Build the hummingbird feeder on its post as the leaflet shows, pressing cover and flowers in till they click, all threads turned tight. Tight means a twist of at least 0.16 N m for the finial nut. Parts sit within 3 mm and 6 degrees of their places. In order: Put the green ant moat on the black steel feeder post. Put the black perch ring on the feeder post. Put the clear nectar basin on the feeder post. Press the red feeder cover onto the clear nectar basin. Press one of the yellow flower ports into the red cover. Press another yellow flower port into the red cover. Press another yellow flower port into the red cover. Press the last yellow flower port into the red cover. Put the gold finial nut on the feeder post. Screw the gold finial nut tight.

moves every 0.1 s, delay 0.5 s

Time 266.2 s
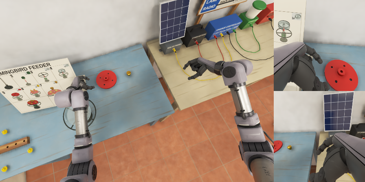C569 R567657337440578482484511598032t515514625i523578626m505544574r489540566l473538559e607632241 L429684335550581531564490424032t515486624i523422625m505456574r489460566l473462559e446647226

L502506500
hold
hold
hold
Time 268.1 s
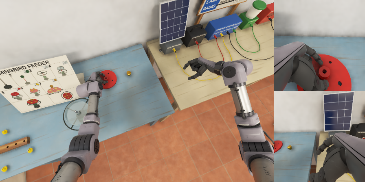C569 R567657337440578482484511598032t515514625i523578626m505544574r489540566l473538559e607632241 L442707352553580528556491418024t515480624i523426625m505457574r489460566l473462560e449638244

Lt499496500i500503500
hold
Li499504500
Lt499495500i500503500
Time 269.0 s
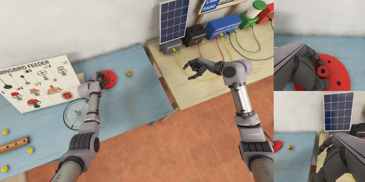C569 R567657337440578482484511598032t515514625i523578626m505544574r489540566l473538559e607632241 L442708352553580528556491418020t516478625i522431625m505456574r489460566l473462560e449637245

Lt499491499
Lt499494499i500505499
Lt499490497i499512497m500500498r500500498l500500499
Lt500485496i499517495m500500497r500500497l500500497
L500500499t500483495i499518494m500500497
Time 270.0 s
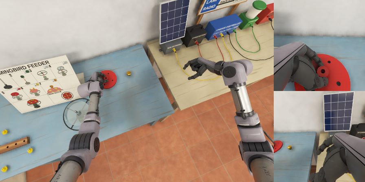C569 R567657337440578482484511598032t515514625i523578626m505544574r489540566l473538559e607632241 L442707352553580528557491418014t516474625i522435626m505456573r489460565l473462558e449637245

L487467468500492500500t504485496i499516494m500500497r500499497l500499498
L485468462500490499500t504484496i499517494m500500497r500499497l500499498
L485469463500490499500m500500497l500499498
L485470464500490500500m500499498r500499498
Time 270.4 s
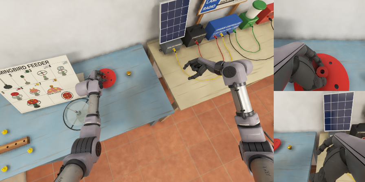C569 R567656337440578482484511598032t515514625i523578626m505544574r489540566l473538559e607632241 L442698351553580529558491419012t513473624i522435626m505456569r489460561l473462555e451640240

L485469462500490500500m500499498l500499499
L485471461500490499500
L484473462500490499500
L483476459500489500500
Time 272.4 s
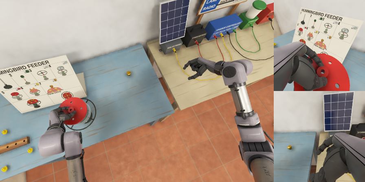C569 R567657337440578482484511598032t515514625i523578626m505544574r489540566l473538559e607632241 L415665285528580553593491464013t515474625i522436626m505455562r488458556l472460551e450650177

L501508500500496499500
L500511500
L500514500500499500500
L500515500
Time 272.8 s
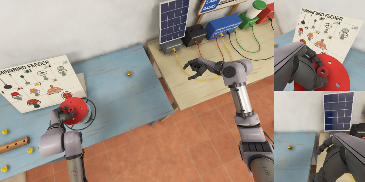C569 R567657337440578482484511598032t515514625i523578626m505544574r489540566l473538559e607632241 L415665285527580554594490467013t516474625i522436626m505455562r488457556l472460551e453650178

L500515499
L500513499
L500510500
L500508499
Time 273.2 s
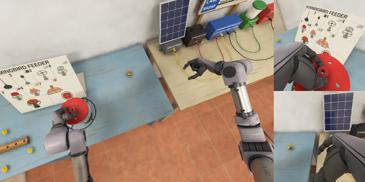C569 R567657337440578482484511598032t515514625i523578626m505544574r489540566l473538559e607632241 L415668286526579555595489472013t516474625i522436626m505455562r488457556l472460551e455650178

L500507498
L501509497
L502511497
L503514496
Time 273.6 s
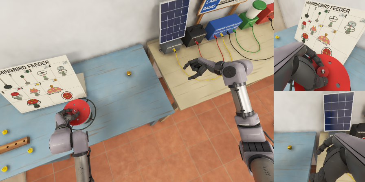C569 R567657337440578482484511598032t515514625i523578626m505544574r489540566l473538559e607632241 L415675285525579555595489472013t516474625i522436626m505455562r488457556l472460551e455650176

L503516495t499482495i499515495
L503516496
L503515496
L502509498
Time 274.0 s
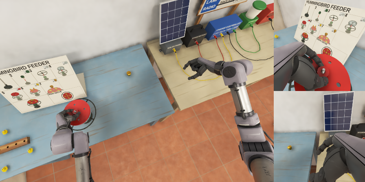C569 R566657337440578482485511598032t515514625i523578626m505544574r489540566l473538559e606633241 L414677287526579556595490471014t517475625i522436625m505455562r488457556l472460551e453650176

L502503499
L501498500
L501494501
L500494501
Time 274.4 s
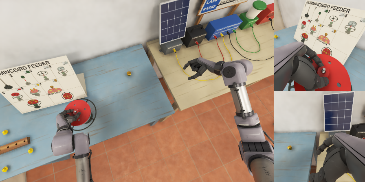C569 R566658337440578482485511598032t515514625i523578626m505544574r489540566l473538559e606633241 L414677287525578557595491471014t518476625i522437625m505455562r488457556l472460551e453650175

Lt505484496i499516495
hold
hold
hold
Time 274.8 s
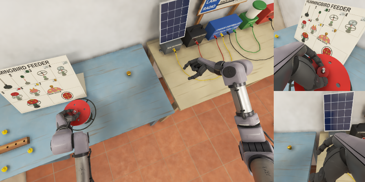C569 R567657337440578482484511598032t515514625i523578626m505544574r489540566l473538559e607632241 L415676285525579556595489472014t515474625i522436626m505455562r488457556l472460551e455649175

hold
L500499500
Lt505484496i498517494
hold
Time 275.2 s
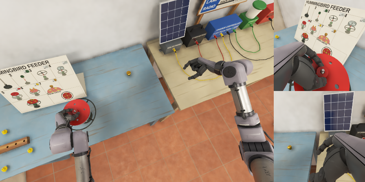C569 R567656337440578482484511598032t515514625i523578626m505544574r489540566l473538559e607632241 L415675285525579555595489472013t514474624i522436626m505455562r488457556l472460551e455650176

L500499500
hold
hold
hold
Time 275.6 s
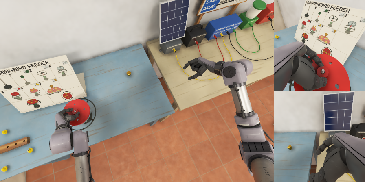C569 R567657337440578482484511598032t515514625i523578626m505544574r489540566l473538559e607632241 L415674285525579555595489472013t514474624i522436626m505455562r488457556l472460551e455650176

L499502501t502492498i499509497
L499505500t499500500i500501500
L500504500t500501500i500499500
L500500500
L499493498t501500500i500499500
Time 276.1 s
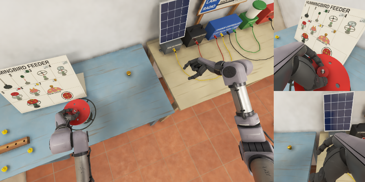C569 R567657337440578482484511598032t515514625i523578626m505544574r489540566l473538559e607632241 L415674285525579555595489472014t515474625i522436626m505455562r488457556l472460551e455650176

L497487494t501501500i500499500
L490482485t501505500i501495500m500500501
L481480479t500507500i501492500m500501505r500502505l500501504
L470493477500499500500t500504500m500502507r500503506
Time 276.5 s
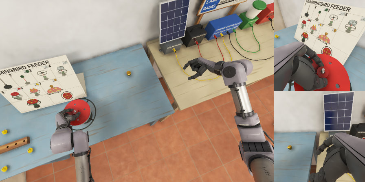C569 R567657337440578482484511598032t515514625i523578626m505544574r489540566l473538559e607632241 L415676286525579555595489472016t515476625i522434626m505455562r488457556l472460551e455650176

L462508478499498499500m500502508r500502508l500501504
L458516479i500499500m500500506l500501504
L456518480499499500500m500499505r500500504l500501504
L457518481500498500500l500501504
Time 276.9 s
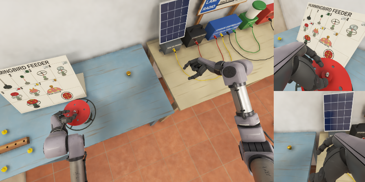C569 R567657337440578482484511598032t515514625i523578626m505544574r489540566l473538559e607632241 L411668280525579555595489472022t516480625i523430626m505455564r488458557l472460551e446648170

L460517481
L468513485499499500500
L476510489499499500500
L488505495
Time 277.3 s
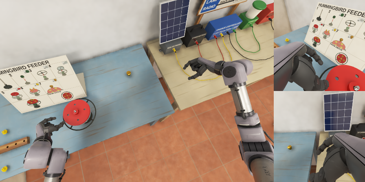C569 R566657337440578482484511598032t515514625i523578626m505544574r489540566l473538559e607632241 L393674270525580555596488474025t516481625i523426626m505457573r489460565l473461557e412633155

L496502497
hold
hold
hold
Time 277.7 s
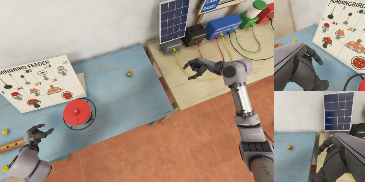C569 R567657337440578482484511598032t515514625i523578626m505544574r489540566l473538559e607632241 L380679264524580555596487476025t516481625i523426626m505456574r489460566l473462559e396618153

hold
B500505505
B498516519
B496530537
B494541551
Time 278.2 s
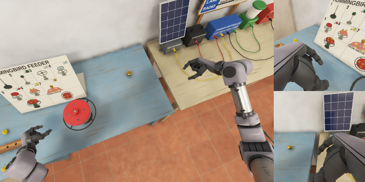C569 R567657337440578482484511598032t515514625i523578626m505544574r489540566l473538559e607632241 L378680263524580555596487476025t516481625i523426626m505456574r489460566l473462559e392614153

B493545556
B494541551
B496530538
B498515519
hold
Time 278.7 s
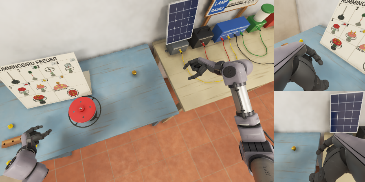C568 R562656338441578481484511598032t515514625i523578626m505544574r489540566l473538559e603631243 L374680263524580555597487477025t516481625i523426626m505456574r489460566l473462559e388614153

hold
hold
hold
hold
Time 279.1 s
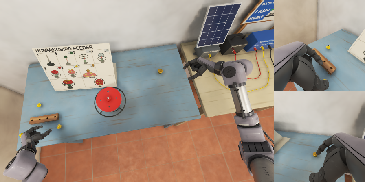C569 R564663336440578481484511598032t515514625i523578626m505544574r489540566l473538559e606638240 L375686261524580555596488477025t516481625i523426626m505456574r489460566l473462559e391621151

hold
L499510498
L498520496
L500529498
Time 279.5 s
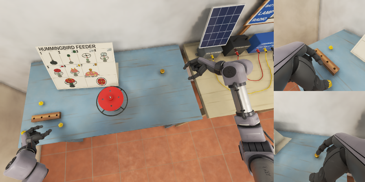C569 R568655334440578483486511598032t515514625i523578626m505544574r489540566l473538559e607631238 L378679263525580555596487475025t516481625i523426626m505456574r489460566l473462559e391613152

L500533502500499500500
L503528507
L504519509
L503509506
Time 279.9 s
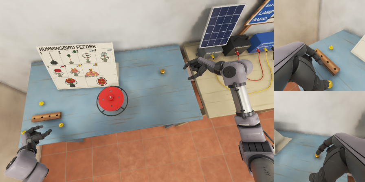C569 R570656335440578482485511598032t515514625i523578626m505544574r489540566l473538559e610631239 L380682263525580555596487475025t516481625i523426626m505456574r489460566l473462559e398618152

hold
hold
hold
hold
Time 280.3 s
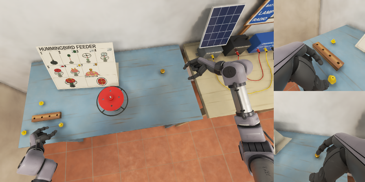C569 R568655334440578483486511598032t515514625i523578626m505544574r489540566l473538559e607631238 L379694264525580555596487476025t516481625i523426626m505456574r489460566l473462559e408630156

hold
hold
L501500500
hold
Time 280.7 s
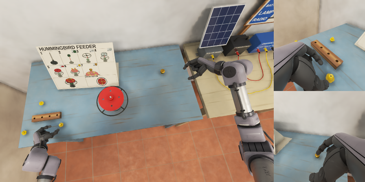C569 R568655334440578483486511598032t515514625i523578626m505544574r489540566l473538559e607631238 L379696265524580555596487476025t516481625i523426626m505456574r489460566l473462559e409631156

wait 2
L502507505
L504513509
L506515511
L505515510
L504513509
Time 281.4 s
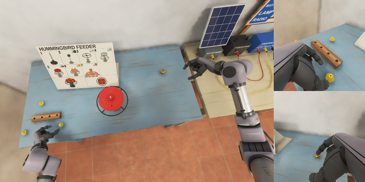C569 R568655334440578483486511598032t515514625i523578626m505544574r489540566l473538559e607631238 L379696265524580555596487476025t516481625i523426626m505456574r489460566l473462559e409631156

L503511507
L502506504
hold
hold
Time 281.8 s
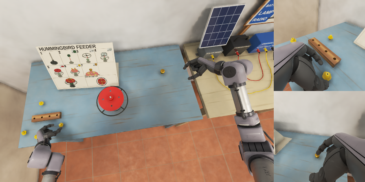C569 R568655334440578483486511598032t515514625i523578626m505544574r489540566l473538559e607631238 L381701269524580555596487476025t516481625i523426626m505456574r489460566l473462559e416637161

Lt500497500i500504500
Lt499494500i499507500
Li499507500
Lt499495500i499507500
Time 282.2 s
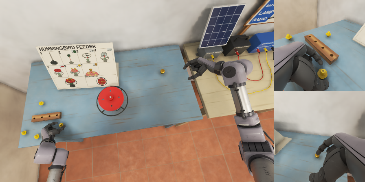C569 R570656335440578483486511598032t515514625i523578626m505544574r489540566l473538559e610631239 L385705272524580555596487476025t516481625i523426626m505456574r489460566l473462559e421640165

Lt500495500i499507500
Lt500495500i499507500
Lt500494499i499508499
Lt500495499i499508499
Lt500495500i499507500
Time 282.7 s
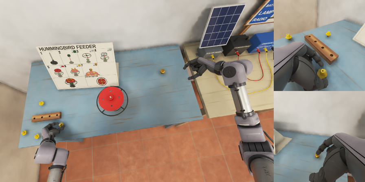C569 R568655334440578483486511598032t515514625i523578626m505544574r489540566l473538559e607631238 L382705271524580555596487476016t515476625i522433626m505456574r489460566l473462559e419639164

Lt501501500i500503500
Lt501495499i500505498m500500499
Lt501490497i499510495m500500497r500500497l500500498
L500498500t501485495i499512494
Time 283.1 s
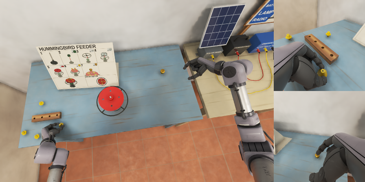C569 R568655334440578483486511598032t515514625i523578626m505544574r489540566l473538559e607631238 L382705271524580555596487476008t515471625i522440626m505456574r489460566l473462559e419639164

L500487500m500500497r500500497l500500497
L501474501500501500500t502486496i499515494m500500497r500500497
L507466503500505500500m500500497l500500498
L515465505500510500500t503488497i499517493m500500497r500500497l500500498
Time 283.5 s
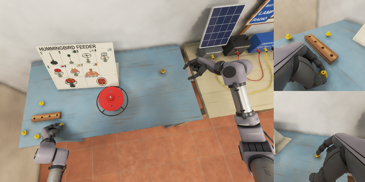C569 R568655334440578483486511598032t515514625i523578626m505544574r489540566l473538559e608631238 L382705271524580555596487476005t515470625i521445626m505456574r489460566l473462559e419639164

L523472508500515500500m500500497r500499497l500500498
L527483509500517500500
L530487511500518500500m500500497r500499497l500499498
L530488511500519499500
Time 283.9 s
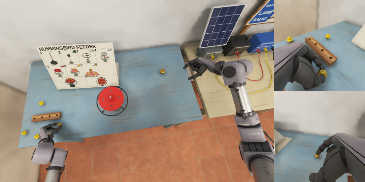C569 R568655334440578483486511598032t515514625i523578626m505544574r489540566l473538559e607631238 L383699271525580555596487475002t514466623i521443626m505456570r489460562l473462556e416637162

L529488510500519499500m500500497r500499498l500499498
L529488510500519500500
L530488510500518500500
L530487511500518499500m500499499r500499500l500499499
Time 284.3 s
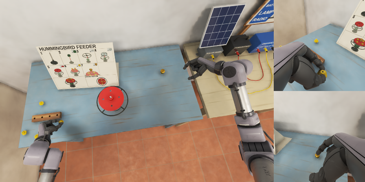C569 R568655334440578483486511598032t515514625i523578626m505544574r489540566l473538559e608631238 L392687274534580549589488457002t514467624i521444626m505456566r488459558l473462554e412634159

L529488511500519499500
L529487511500519500500
L530488511500518500500
L530488511499518499500
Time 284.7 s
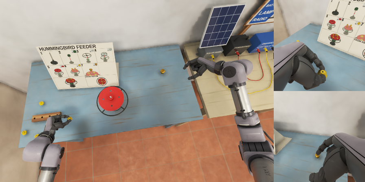C569 R568655334440578483486511598032t515514625i523578626m505544574r489540566l473538559e608631238 L406682278547580537574488434002t514467624i521444626m505456563r488458556l472461552e413636162

L529488511499519499500
L530488511500519500500
L531488511500519500500
L531488511500519500500
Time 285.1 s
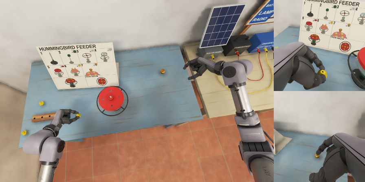C569 R568655334440578483486511598032t515514625i523578626m505544574r489540566l473538559e607631238 L421676283556580521550488414002t514467624i521444626m505455562r488457556l472460551e417641170

L529488511500518499500
L530488511499518499500
L531490511499518500500
L532493512500518500500
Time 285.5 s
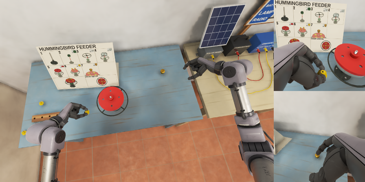C569 R568655334440578483486511598032t515514625i523578626m505544574r489540566l473538559e607631238 L434671286559580505524488404002t514467624i521444626m505455562r488457556l472460551e423646182

L532496511500518500500
L531499510500517500500
L523506508500512500500
L513512505499507500500
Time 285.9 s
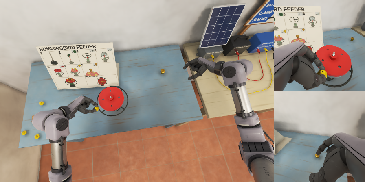C569 R568655334440578483486511598032t515514625i523578626m505544574r489540566l473538559e607631238 L446666290559580490501488401002t514467624i521444626m505455562r488457556l472460551e431649194

L505509501499504500500
L501503500500501500500
hold
hold
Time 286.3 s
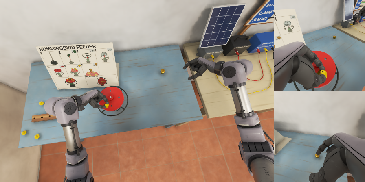C569 R568655334440578483486511598032t515514625i523578626m505544574r489540566l473538559e607631238 L461665295554580474472488405002t514467624i521444626m505455562r488457556l472460551e449649211

L499504502501500498500
L499508504501500496500
L499510502
L500510500
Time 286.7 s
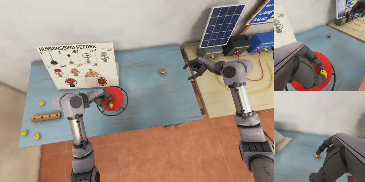C569 R568655334440578483486511598032t515514625i523578626m505544574r489540566l473538559e607631238 L463668295553580471467487406002t514467624i521444626m505455562r488457556l472460551e450649212

L500510500
L499511500
L499510499
L500509498
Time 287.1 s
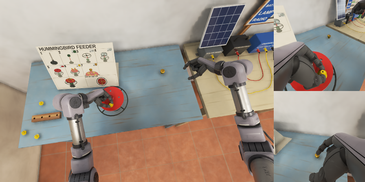C569 R568655334440578483486511598032t515514625i523578626m505544574r489540566l473538559e607631238 L463669296555579471467489406002t514467624i521444626m505455562r488457556l472460551e448649212

L500510497
L499512496
L499511496
L500510496
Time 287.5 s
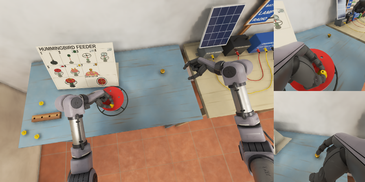C569 R568655334440578483486511598032t515514625i523578626m505544574r489540566l473538559e607631238 L463674296555578471467489406002t514467624i521444626m505455562r488457556l472460551e447650211

L500506497
L501500498
L501496499
L501494500
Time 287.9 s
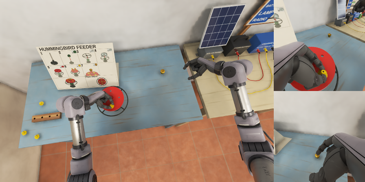C569 R568658337440578483486511598032t515514625i523578626m505544574r489540566l473538559e607634240 L462678299556578472467490406003t516468624i521445626m505455562r488457556l472460551e446653212

L501494501
hold
hold
hold
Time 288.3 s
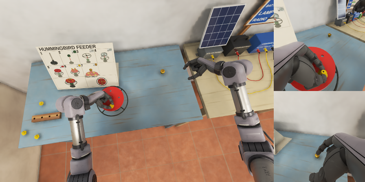C569 R570656335440578482486511598032t515514625i523578626m505544574r489540566l473538559e610631239 L465675297556578472467489406003t515468624i521444626m505455562r488457556l472460551e450650211

L500502500t501493498i499508497
L500503500t500501500i500501500
L500503500i500499500
L499500500i500499500
